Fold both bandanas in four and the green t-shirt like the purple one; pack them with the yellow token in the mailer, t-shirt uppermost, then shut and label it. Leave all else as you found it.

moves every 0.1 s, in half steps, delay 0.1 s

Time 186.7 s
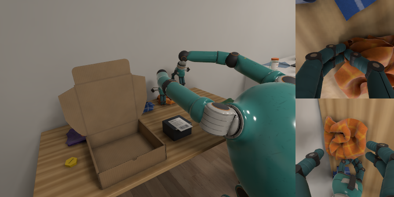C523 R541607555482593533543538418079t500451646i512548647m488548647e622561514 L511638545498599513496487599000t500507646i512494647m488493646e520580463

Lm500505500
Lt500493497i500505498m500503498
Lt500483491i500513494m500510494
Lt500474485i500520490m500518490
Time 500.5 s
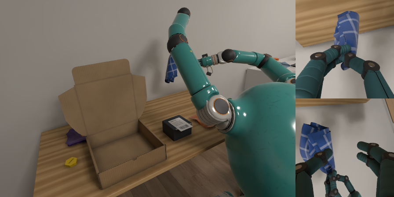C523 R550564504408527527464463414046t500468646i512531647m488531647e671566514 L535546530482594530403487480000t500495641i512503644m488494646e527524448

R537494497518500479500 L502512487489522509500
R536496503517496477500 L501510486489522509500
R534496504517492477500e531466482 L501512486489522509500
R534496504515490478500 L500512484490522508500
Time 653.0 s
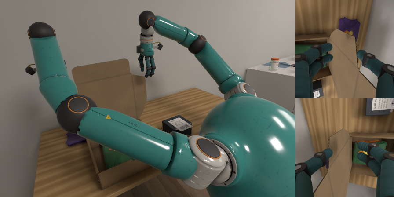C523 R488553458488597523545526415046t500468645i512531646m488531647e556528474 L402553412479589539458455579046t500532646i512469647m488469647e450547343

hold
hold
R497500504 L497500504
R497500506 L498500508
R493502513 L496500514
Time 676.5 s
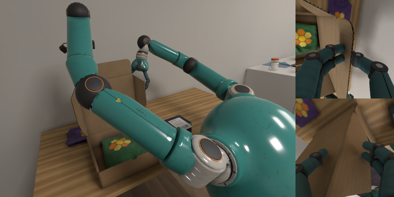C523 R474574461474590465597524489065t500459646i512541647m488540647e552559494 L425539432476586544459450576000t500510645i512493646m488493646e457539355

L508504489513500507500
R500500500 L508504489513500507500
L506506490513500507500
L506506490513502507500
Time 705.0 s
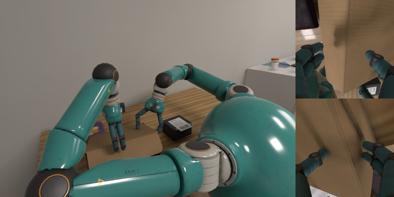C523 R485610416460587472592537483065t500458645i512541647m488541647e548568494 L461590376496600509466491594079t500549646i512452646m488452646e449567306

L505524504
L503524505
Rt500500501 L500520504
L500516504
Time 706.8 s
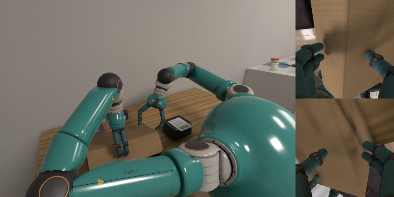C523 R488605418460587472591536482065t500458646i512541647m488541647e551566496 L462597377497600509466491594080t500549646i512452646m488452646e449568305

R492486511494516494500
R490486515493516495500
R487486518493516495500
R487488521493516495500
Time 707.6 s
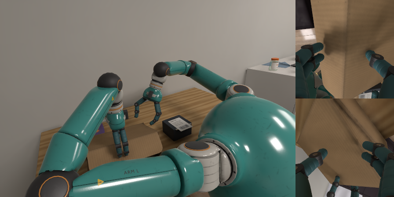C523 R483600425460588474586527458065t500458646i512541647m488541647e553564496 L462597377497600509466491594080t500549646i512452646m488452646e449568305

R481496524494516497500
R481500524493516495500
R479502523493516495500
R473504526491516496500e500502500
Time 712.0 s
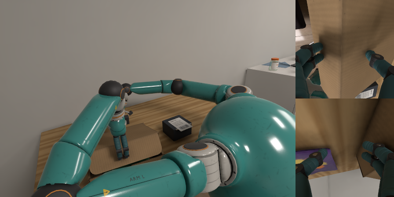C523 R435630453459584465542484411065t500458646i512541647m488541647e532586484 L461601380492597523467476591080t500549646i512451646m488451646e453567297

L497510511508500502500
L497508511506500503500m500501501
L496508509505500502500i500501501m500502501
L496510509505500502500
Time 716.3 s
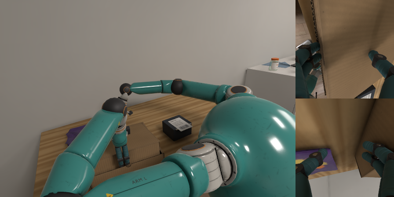C523 R435630453459584465542484411066t500458646i512542647m488542647e532586484 L459611385489594532468466588096t500558645i512444647m488445647e456568292

Rm500499500 L502498495488500495500t500501500i500496499m500496499
Ri500501500 L502496495488500495500i500500499m500501500
L502494495486500496500i500501500m500502500
L502496495486500496500i500501500
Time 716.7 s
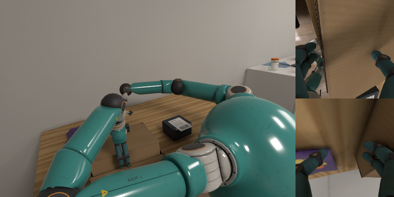C523 R435630453459584465542484411067t500458646i512542647m488542647e532586484 L459611383492597524468475591104t500561646i512439646m488439647e452570297

Ri500500499 L502498495488500495500
L502498495491500496500
L502498495492500498500
L501500497492500498500
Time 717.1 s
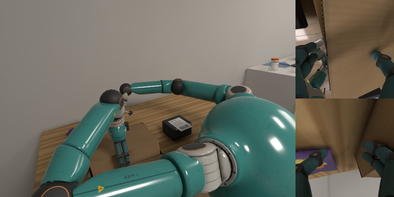C523 R435630453459584465542484411066t500458646i512542646m488541647e532586484 L460610382495599516467483593104t500561645i512440646m488439647e450571301

L502504499492500498500
Ri500500501 L501508497e498500508
L501512497495500498500e499496503
L501516497e498502505
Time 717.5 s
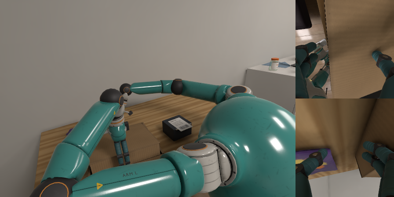C523 R435630453459584465542484411066t500458646i512542647m488541647e532586484 L460611381496599512467488593105t500562645i512440646m488439647e448572304

Ri500499500 L502518499496500497500e497508502
L501520497e499506503
L501518497497500499500e499504503
L500512500t500498501e498504501
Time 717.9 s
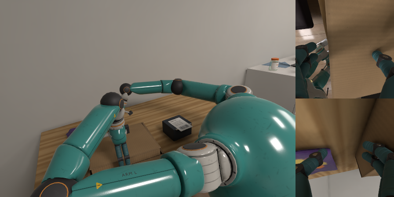C523 R435630453459584465542484411066t500458646i512541647m488541647e532586484 L460614381497600510466490594105t500562645i512440646m488439647e448573304

Le498502505
R500500500
hold
Lt500499500
L501504497497500499500
L500508496
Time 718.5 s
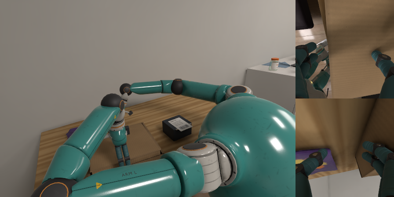C523 R435630453459584465542484411066t500458646i512541647m488541647e532586484 L460615381497600509466490594104t500561646i512440646m488439647e448573304

L501510497
L501508497
L502508499
L500508500
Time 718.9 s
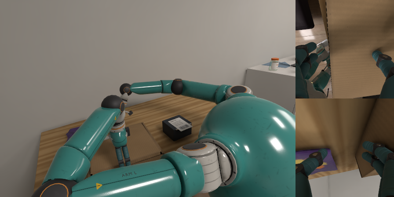C523 R435630453459584465542484411066t500458646i512541647m488541647e532586484 L460617380497600509466491594105t500562645i512440646m488439647e448573304

L500510500
L500508500499500498500
L500508500t500498500
L500508500
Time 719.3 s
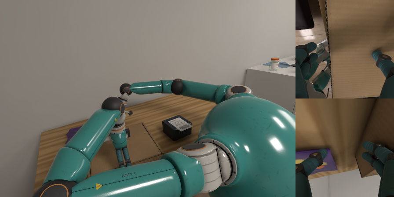C523 R435630453459584465542484411066t500458646i512541647m488541647e532586484 L460618380498600508466491594105t500562645i512440646m488439647e448574304

L499510498
L499508498t500497501
L499508498
L500510500
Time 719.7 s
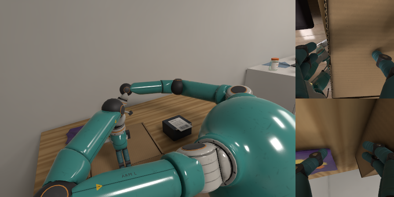C523 R435630453459584465542484411066t500458646i512541647m488541647e532586484 L460620380498600509466491594105t500561645i512440646m488439647e448574303

L500512500
L500500500500500500500
L500500500497500499500
hold
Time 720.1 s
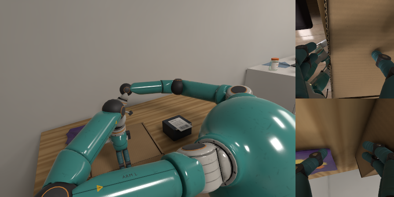C523 R435630453459584465542484411066t500458646i512541647m488541647e532586484 L460620380497599510466489594103t500560646i512440646m488439647e449574302

hold
Lt500499500
hold
Lt500499500
R501498502 L500502500497500499500t500500501
R500494504 Lt500501500
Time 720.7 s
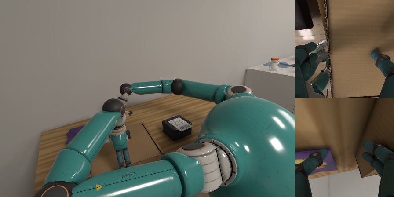C523 R435630453459584465542484411066t500458646i512541647m488541647e532586484 L460620380497600509466490594103t500560646i512440646m488439647e448574303

R501488506 L500500500
R500484509 L500500500500500500500
R503480510
R506474510 L502498499501500502500
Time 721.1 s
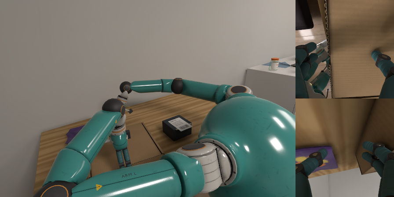C523 R435627454459584465542484411066t500458646i512541647m488541647e533585484 L460619380497600509466490594104t500561646i512440646m488439647e448574303

R510466513 L502498499504500503500
R512460514 L500498500505500504500
R517454514 L500498500505500504500
R522450515 L500498500505500504500
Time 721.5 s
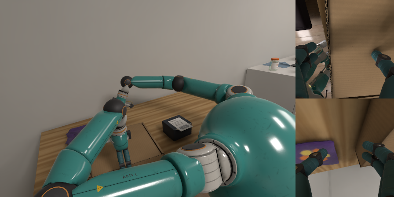C523 R437619457459584465542484411066t500458646i512541647m488541647e534582486 L461619380494599511466487593104t500561646i512440646m488439647e449573302

R526450518 L499498498506500503500
R532452516503500501500e525468520 L500498500506500503500
R538454518507498501500 L500500500506500503500
R542458522512498500500 L501500502506500503500
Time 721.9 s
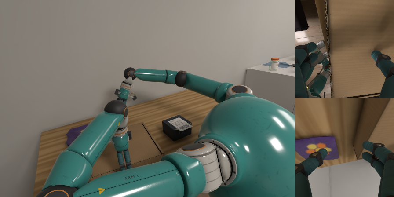C523 R443609461458584467542486410066t500458646i512541647m488541647e539576489 L460619380492598516467482593104t500561646i512440646m488439647e451572299

R546464525513498499500 L499500503506500503500
R550466525513498499500 L497502504506500503500
R552470524513498499500 L497502506506500503500
R552474524513498499500 L497502511
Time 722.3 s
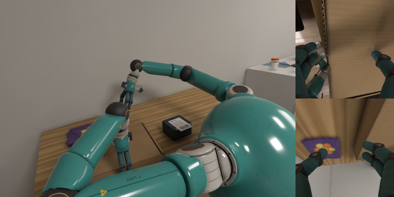C523 R454601466458587475543494410066t500458646i512541647m488541647e547570494 L460619381489597520467477592104t500561646i512440646m488439647e452571297

R553478525511498499500 L495502516503500501500
R554480527508498498500e546482520 L494502522503498501500
R556482526507498496500e544478517 L497500523503496501500
R556484526509498495500 L502500520503494501500
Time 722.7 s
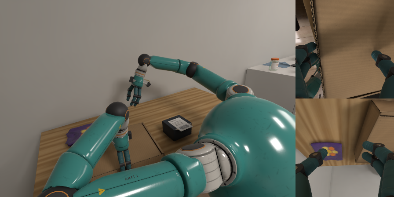C523 R465596471459589481544501410066t500458646i512541647m488541647e557567499 L459619385488597522467475591104t500561646i512440646m488439647e451573299

R558484525509498495500 L505500518502494499500
R558486525507500496500 L507500517499494498500
R558490525507500496500 L507500517499494498500m500501500
R556494526509498495500 L508500518502492499500
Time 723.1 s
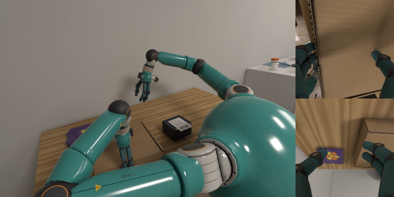C523 R478593477462591486545505411066t500458646i512541647m488541647e567564503 L460619389488597522462475589104t500561646i512439646m488439647e448575304

R558494525508498493500 L506500519502492499500i500501501m500502500
R557494523506500494500 L506500519502494499500
R557496523506502494500 L504500516502494499500
R558496525508502493500e549490505 L504500511502492499500i500501500m500502500
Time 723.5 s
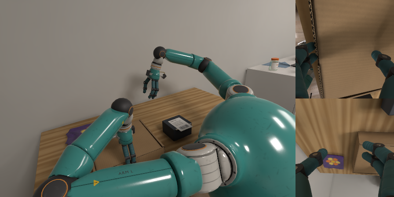C523 R490592482465593491546509411066t500458646i512541647m488541647e577563505 L462619392488597523458474587104t500561646i512439647m488440647e445577309

R559496524509502495500e552488503 L505498502
R559498524509502495500 L507494492503498501500
R559498524508500493500 L507488484505500502500m500501500
R558498525508500493500 L509486483m500499500
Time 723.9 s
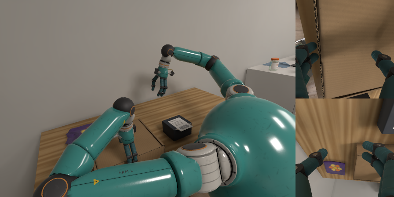C523 R503591488468595498545513411066t500458646i512541647m488541647e588561506 L463618392487596524455472585103t500561646i512440647m488441647e445577310

R558500525506502494500 L508484486504500503500
R558502525506502494500 L504482491
R558502525506500494500 L503482494503500501500
R557500523506500494500 L504484495503500501500
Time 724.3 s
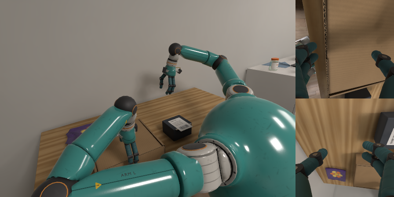C523 R516591493472596503545515412066t500458646i512541647m488541647e598562506 L464615390486595527456470584103t500561646i512440647m488440647e447574306

R557502523506500494500 L504482495503500501500
R558502525506502494500 L503480496503500501500
R556502526506502494500 L503480498504500503500
R552502524506500494500 L503480498
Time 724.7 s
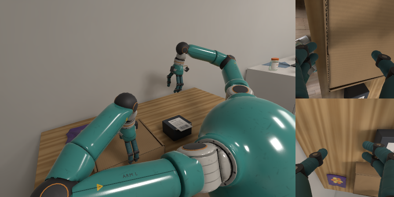C523 R528591498476597507544518412066t500458646i512541647m488541647e610562504 L465611389485594529456467583103t500561646i512440647m488440647e448572304

R547502522504500495500 L502482499
R540502519504502495500 L503484501503500501500
R535502517504502495500 L503486501
R528502514505500497500 L502486499
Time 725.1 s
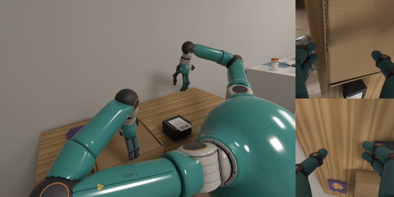C523 R538592503479597511545519413066t500458646i512541647m488541647e618562502 L466607389484594531456465583103t500561646i512440647m488440647e449571304

R525502511503500498500 L500488500
R518502508503500496500 L501492502501500502500
R512502505 L501496502
R506500503 L500498500
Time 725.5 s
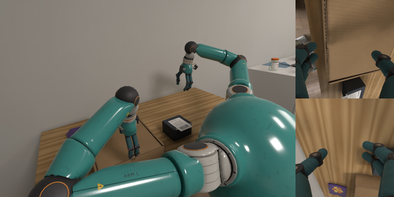C523 R543592505481597513545520413066t500458646i512541647m488541647e623562500 L466605389483593531456464583103t500561646i512440647m488440647e449570304

R504500503
hold
hold
hold
B497501501
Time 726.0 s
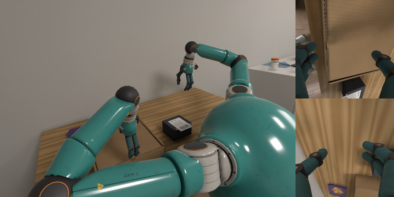C523 R543592506481597513545520413066t500458646i512541647m488541647e624563500 L466605389483593532456464583103t500561646i512440647m488440647e449570304

B489505503
B478511505
B466517508
B456521511
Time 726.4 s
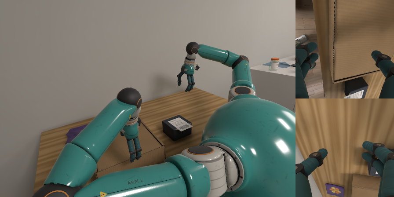C523 R545593500481597513546520414066t500458646i512541647m488541647e625563496 L468605382483594531455465582103t500561646i512440647m488440647e451570299

L503498496 B448524513
B444526513
B442528514
B443527514
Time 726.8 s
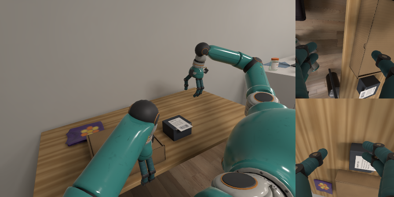C523 R552592476481597512549520415066t500458646i512541647m488541647e631563477 L480604355482593531452464580103t500561646i512440647m488440647e465570273

B447525513
B453522511
B462518509
B471514507
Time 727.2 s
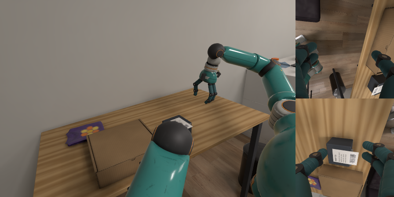C523 R559592452480597512552521417066t500458646i512541647m488541647e638563456 L492604330480593530450464578103t500561646i512440647m488440647e480570246

B483509505
hold
R496502505500500500500
hold
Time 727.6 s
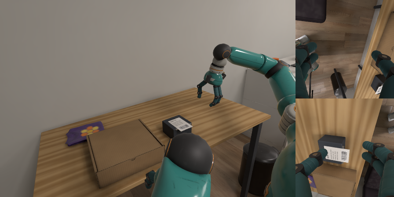C523 R561592446480597512553521418066t500458646i512541647m488541647e641563448 L495604322480593530449464578103t500561646i512440647m488440647e486570236

R500500500
hold
hold
hold
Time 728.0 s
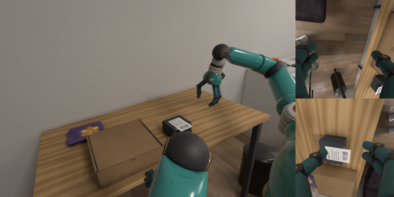C523 R561592446480597512553521418066t500458646i512541647m488541647e641562449 L495604323480593530449464578103t500561646i512440647m488440647e486570237

hold
hold
L500500504t500494500i500505500m500506500
L500498509503500501500t500488500i500511500m500512500
L501498518504502503500i500511500m500512500
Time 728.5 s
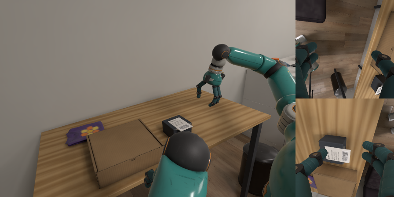C523 R561592446480597512553521418066t500458646i512541647m488541647e641563449 L495604323480593530449464578101t500559646i512442647m488441647e486570237

L500496525505504504500t500493500i500511500m500512500
L500496537507504505500t500496500i500512500m500512500
L502496545510504506500t500496500i500512500m500512500
L505496554514506508500t500494500i500512500m500512500
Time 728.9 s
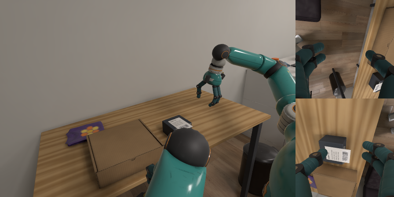C523 R561592446480597512553521418066t500458646i512541647m488541647e641563449 L495604329478592534451460578075t500549646i512456647m488457647e483572242

L507496562515506510500t500492500i500512500m500512500
L507496567515506510500t500491500i500512500m500512500
L508496569517506509500t500489500i500511500m500510500
L513498568517508509500t500488500i500506500m500505500
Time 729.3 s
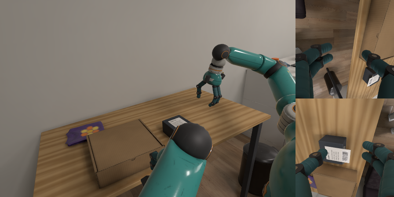C523 R561592446480597512553521418066t500458646i512541647m488541647e641563449 L496603342474586543457449575052t500540646i512470647m488471647e478575253

L516498566517508511500t500488500i500504500m500504500
L518500565517506511500t500497499i500503499m500503499e489510554
L522502564517506509500t500489496i500511497m500510497
L523504563518506508500t500497500i500502500m500501500
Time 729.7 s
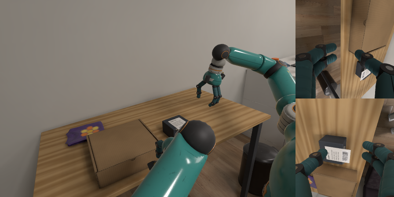C523 R561592446480597512553521418066t500458646i512541647m488541647e641562449 L499602357470578555465438570033t500528646i512477647m488478646e475578266

L525506562520506507500t500488497i500507498m500506498
L528508562519506505500t500501501i500495501m500496501
L532508562519506505500t500502501m500496501
L534510561518506508500t500504502
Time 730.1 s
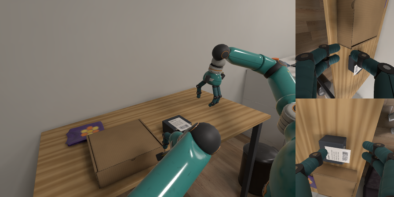C523 R561592446480597512553521418066t500458646i512541647m488541647e641562449 L504603370469568566472427563019t500519643i512483645m488483645e474582279

L534514561518506508500i500498501e505526559
L536516560519506505500e509530557
L538514559519506505500e511534556
L538514559520506507500e515534556
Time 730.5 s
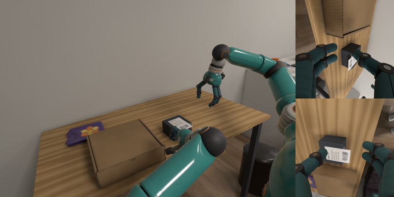C523 R561592446480597512553521418066t500458646i512541647m488541647e641563449 L512606384469557576478418553028t500523645i512478647m488478646e475588292

L538516557520504507500
L542518555517500506500
L543520552517496506500
L539518545515492506500e535528567
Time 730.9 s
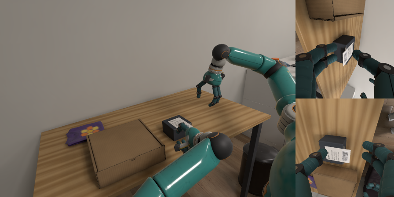C523 R561592446480597512553521418066t500458646i512541647m488541647e641563449 L520609397468545584484411542028t500523645i512478647m488478646e479596305

L539518538512492505500e530492561
L541520537512494505500e530412566
L540524539513494507500e545354576
L536524540513492507500e565360580
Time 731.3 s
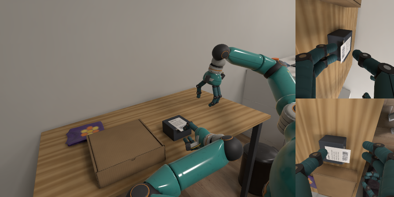C523 R560592446480597512553521418066t500458646i512541647m488541647e641563449 L529613406462535586486406532028t500523645i512478647m488478646e486592319

L532526542513490507500e584402581
L530528545512490505500e587444575
L525522545512492505500e577468560
L518522540510494506500e565484546
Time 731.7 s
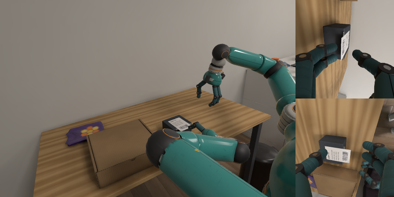C523 R561592446480597512553521418066t500458646i512541647m488541647e641562449 L536618415455523586490403521028t500523645i512478647m488478646e502570336

L511518535509496504500e554494536
L507514528506496503500e540502526
L504510520504498503500e525504516
L502508512e511504508
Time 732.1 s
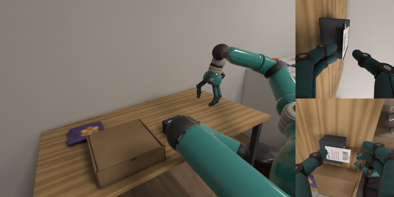C523 R561592446480597512553521418066t500458646i512541647m488541647e641562449 L538621423451515586493401513028t500523645i512478647m488478646e514568345

L501502506e506500503
L501502502500500500500
hold
hold
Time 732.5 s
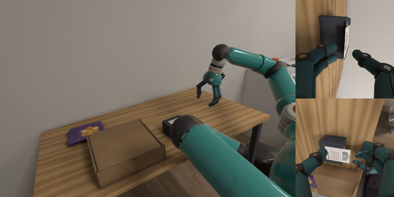C523 R561592446480597512553521418066t500458646i512541647m488541647e641563449 L539622425451514586493401512028t500523645i512478647m488478646e516569346

L498500501
L493502504e503498501
L489502509503500501500e505494502
L487504510e508490502
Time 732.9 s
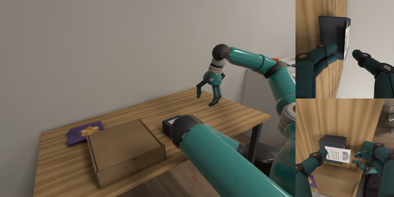C523 R561592446480597512553521418066t500458646i512541647m488541647e641563449 L538622426451514586493401512028t500523645i512478647m488478646e516568346

L488504511e508492502
L487502514e505496502
L488504516503498501500e506500503
L490502515e509496504
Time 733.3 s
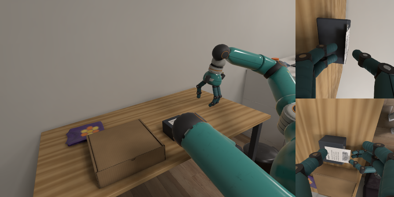C523 R561592446480597512553521418066t500458646i512541647m488541647e641563449 L535623428450512586494401511028t500523645i512478647m488478646e518567346

L493502516e509496504
L490500515501500502500e506500503
L492502511e503498501
L496502509e505496502
